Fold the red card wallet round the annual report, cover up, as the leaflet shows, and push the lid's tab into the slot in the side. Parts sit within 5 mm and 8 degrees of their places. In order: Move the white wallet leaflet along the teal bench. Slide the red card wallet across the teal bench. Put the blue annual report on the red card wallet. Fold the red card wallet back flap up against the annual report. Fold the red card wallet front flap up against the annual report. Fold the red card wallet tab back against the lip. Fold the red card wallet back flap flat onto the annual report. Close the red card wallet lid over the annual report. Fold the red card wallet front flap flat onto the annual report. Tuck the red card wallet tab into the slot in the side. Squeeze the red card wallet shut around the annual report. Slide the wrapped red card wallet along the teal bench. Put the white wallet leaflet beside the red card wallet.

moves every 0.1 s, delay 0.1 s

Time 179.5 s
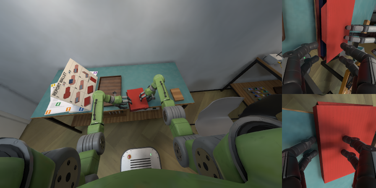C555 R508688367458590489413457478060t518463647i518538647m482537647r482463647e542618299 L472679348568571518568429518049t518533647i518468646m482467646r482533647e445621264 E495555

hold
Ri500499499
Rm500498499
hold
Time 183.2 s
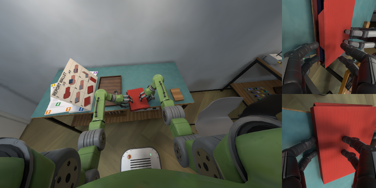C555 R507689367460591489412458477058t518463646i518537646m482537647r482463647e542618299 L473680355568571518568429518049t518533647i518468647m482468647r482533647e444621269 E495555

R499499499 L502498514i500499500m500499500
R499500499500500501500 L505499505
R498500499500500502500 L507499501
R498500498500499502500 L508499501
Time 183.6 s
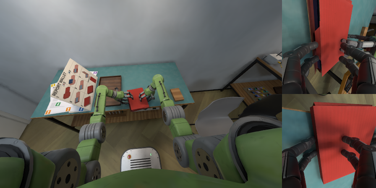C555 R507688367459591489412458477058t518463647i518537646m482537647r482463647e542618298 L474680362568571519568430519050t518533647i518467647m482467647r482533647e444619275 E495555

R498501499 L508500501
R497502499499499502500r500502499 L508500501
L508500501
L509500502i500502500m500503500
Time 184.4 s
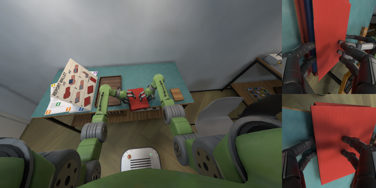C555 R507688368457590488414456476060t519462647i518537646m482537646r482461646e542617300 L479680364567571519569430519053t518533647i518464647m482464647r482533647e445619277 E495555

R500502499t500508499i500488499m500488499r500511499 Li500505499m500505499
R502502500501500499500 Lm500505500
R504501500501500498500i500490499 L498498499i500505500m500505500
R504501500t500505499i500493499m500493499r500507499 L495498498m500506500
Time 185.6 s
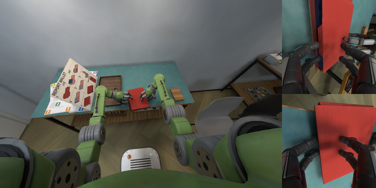C555 R508688368459590488413457476047t518468646i518531646m482531646r482467646e543617299 L472679360568571519568430519048t518533647i518469647m482470646r482533647e443620273 E495555

Rt500497500i500505500m500504500r500497500 L507500465
Rt500497500i500505501m500505501r500497500 L508500467
Ri500506501m500506501 L505500480
Ri500503500m500505501 L502500493
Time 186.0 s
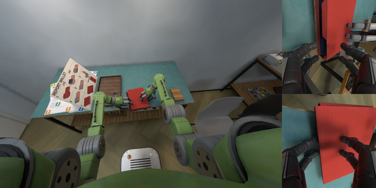C555 R508688368459590488413457476054t518465646i518534646m482534646r482465646e543617300 L474679347567571520569430519050t518533647i518467647m482467647r482533647e446621260 E495555

Ri500501500m500504500
hold
hold
Rm500499500
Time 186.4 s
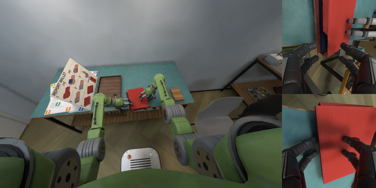C555 R508688368459590488413457476058t519463646i518537646m482539647r482464646e543617300 L474679345568571519568430519050t518533647i518467647m482467647r482533647e446621258 E495555

Rm500498500 L500503499
R498499498501500499500m500497500 L499510499
R497499498501501499500i500499500m500498500 L500514500
R497499499500501499500 L501513501
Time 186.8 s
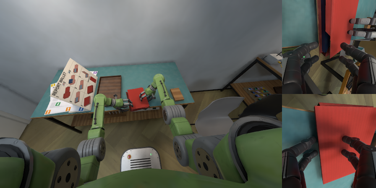C555 R508688368459591489413458476058t519463646i518537646m482538647r482464646e542617299 L474682345568571519568430519050t518533647i518467647m482467647r482533647e446622259 E495555

L503509501
R499500499 L506504501
L508500501500500500500
L509499501
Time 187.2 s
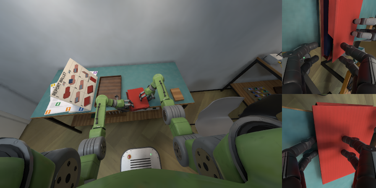C555 R507688368460591489412458476058t519463646i518537646m482537647r482464646e542617299 L476686346568571519568430519050t518533647i518467647m482467647r482533647e446623260 E495555

L508499501
L506499501
L504498500
Ri500501500 L504498500
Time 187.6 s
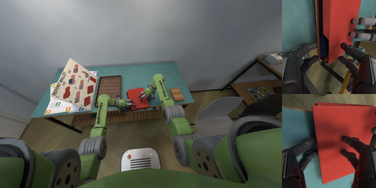C555 R507688368460591489412458476058t519463646i518537646m482537647r482463646e542617299 L479685347568571519568430519051t518533647i518466647m482466647r482533647e447623260 E495555

L505498500
L505498501m500502499
L504499501i500502500
L503499500m500503499
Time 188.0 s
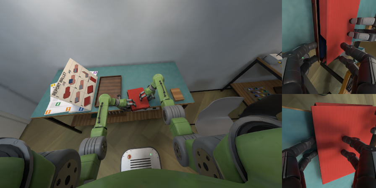C555 R507688368460591489412458476059t518463646i518537646m482537646r482463646e542617299 L480685347568571518568430519052t518533647i518466647m482465647r482533647e447623261 E495555

hold
Li500503500
Rr500500501 Lm500504500
hold
Rt500501500
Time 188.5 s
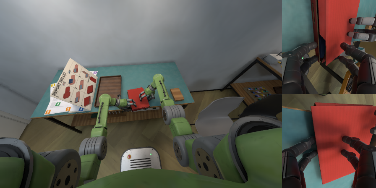C555 R507688368460591489412458476059t518462646i518537646m482537646r482462647e542617299 L481685347568571519568430519051t518533647i518466647m482466646r482533647e447623261 E495555

Rr500501500 Li500504500m500504500
hold
R500499499501500498500t500502501 Lm500504500
R499498499501499496500 L502499500
R498498499501499496500 L503498500
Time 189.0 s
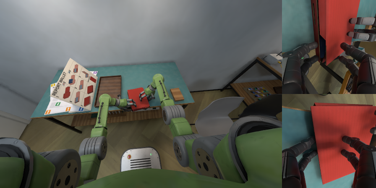C555 R508688368460591489412459476059t518462646i518537646m482537646r482462647e542617299 L481685347568571518568430519050t518533647i518467647m482467647r482533647e447623260 E495555

R499499499501499498500r500502500 L503498499
R499499498t500503499
Rr500503499 L503499500501499500500m500504499
hold
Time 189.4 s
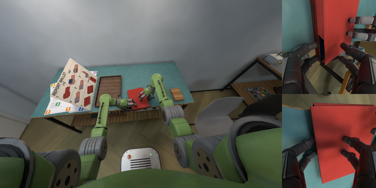C555 R507687368464593490411463474060t518462647i518537646m482537646r482462647e541617298 L481685347568571518568430520051t518533647i518467647m482467647r482533647e447623260 E495555

Rt500504499 L502498499
L501498499500500499500
Rt500505499r500504499 Li500504499
hold
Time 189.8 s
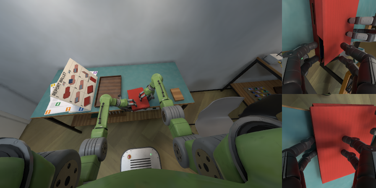C555 R507687368464593490411463474060t518461647i518537646m482537647r482462646e541617298 L482685347568571519568430520051t518533647i518466647m482467647r482533647e447623259 E495555

Rm500500501r500504500 L501499500
Ri500499500r500504500 Lm500503500
R499500499500500499500t500505499
R500501499500500498500r500504500
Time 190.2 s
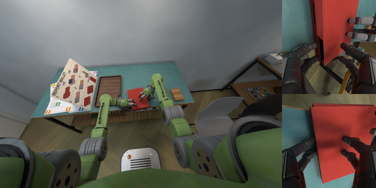C555 R507687368464593490411463474060t518462646i518538646m482538647r482462646e541617298 L482685347568571519568430520050t518533647i518467646m482468646r482533647e447623260 E495555

R500501499501500497500t500505500m500499500
R500502499501499497500
R501503499501499497500 Lm500502500
R501503499501499496500m500497499 Li500504500
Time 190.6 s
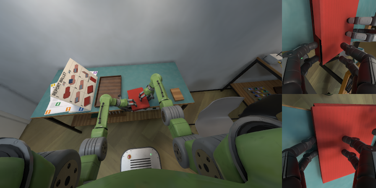C555 R508688368467594491410466473058t518464647i518538646m482539647r482464647e540617298 L482685347568571519568430520050t518533647i518467646m482467647r482533647e447623260 E495555

R501503499t500502500m500496499
Rr500501500
Rt500501500m500496500 L502499500
Rt500500499r500500501 L504499499500498500500m500502499
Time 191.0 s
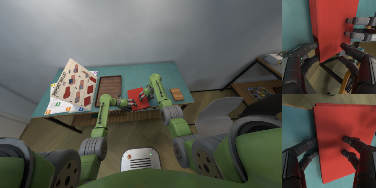C555 R508688368470595491409469472057t518466647i518538646m482538646r482465646e540617299 L482685347568571519568429520050t518533647i518467647m482467647r482533647e448623260 E495555

Rt500499500 L504499499503495501500
Ri500498501r500499500 L503498499509491503500
L502497499512489505500
L501497499514488505500
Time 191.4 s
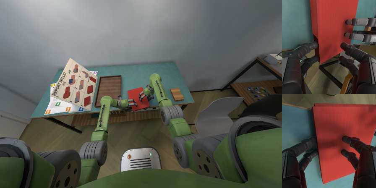C555 R508688368470595491409469472057t518464646i518537646m482537647r482464647e540617298 L483685347564571528568430521050t518533647i518467647m482467646r482533647e449624254 E495555

Rt500499500 L501498499514489506500m500503500
L501498500515491507500
L502498500516492508500i500498500m500504501
Ri500500501 L502498499516492509500i500497500
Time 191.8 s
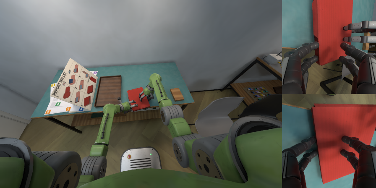C555 R508688369470595491409469472058t518463647i518536647m482536647r482463647e540617299 L482684348552569551572433518047t518533647i518470647m482466646r482533647e450625240 E495555

Ri500500501m500499500 L502498500515493508500
Ri500501500 L501498503513494507500m500505500
L500498506509496505500
Rm500501500 L499498510505499502500
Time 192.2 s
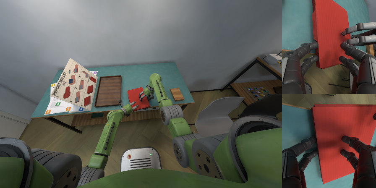C555 R508688369470595491409469472058t518463647i518536647m482536647r482463647e540617299 L482683348537563568578439513049t518533647i518468646m482466647r482533647e448626231 E495555

L498498513502501500500m500506499
L497499514501502499500
L497499511
hold
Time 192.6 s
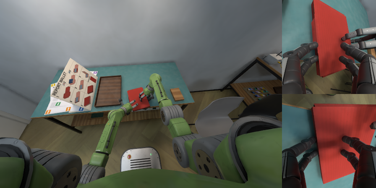C555 R508688369470595491409469472059t518463647i518537647m482536646r482463647e540617299 L481683353537561570579440510050t518533647i518468646m482466647r482533647e449627234 E495555

Rm500501500r500499500
hold
hold
L501498502498500498500
L500498504494500496500
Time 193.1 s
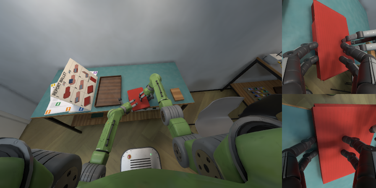C555 R508688369470595491409469472059t518463647i518537647m482537646r482463647e540617299 L480683354537561570579440510050t518533647i518468646m482467646r482533647e449627235 E495555

L500499505493499494500m500506500
L500499504493499494500
L500499504492499494500
L500499504492500494500
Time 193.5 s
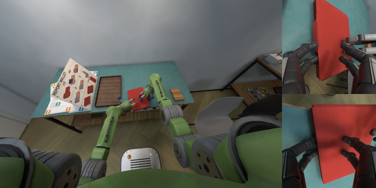C555 R508688369470595491409469472059t518462647i518537646m482537646r482463647e540617299 L480683355541565564575436517050t518533647i518468646m482467647r482533647e450627239 E495555

Rm500501501 L500499504492501494500
Rt500501500 L499499503492502494500
Rm500500501 L500499503493503494500
Ri500499500 L500500503493503494500
